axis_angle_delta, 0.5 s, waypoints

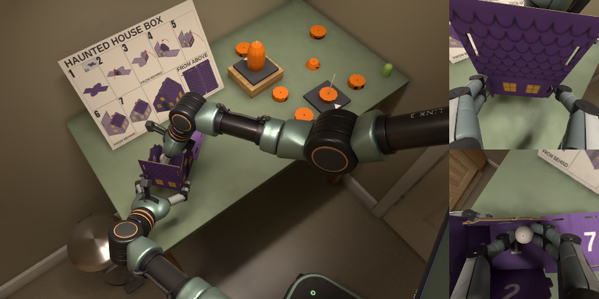R 693 -56 90, 33 22 -92, 32 -94 -11, 23, tips 0 -20 145, 12 19 146, -12 20 146. L 644 -3 97, 28 -80 -53, -93 -37 6, 93, tips 0 52 146, 12 -58 147, -12 -58 147. Base. Camera 274 220 931, 31 -40 -86, -84 -55 -4

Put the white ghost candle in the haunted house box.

right position: 0.0 0.0 -0.1; gripper: 4.3; thumb: 0.0 -1.4 0.0; index: 0.0 1.5 0.0; middle: 0.0 1.4 0.0
left position: 0.0 0.0 0.0; rotation: -0.79 -0.61 0.12 0.2; gripper: 7.8; thumb: 0.0 -1.8 0.0; index: 0.0 0.9 0.1; middle: 0.0 2.0 0.1
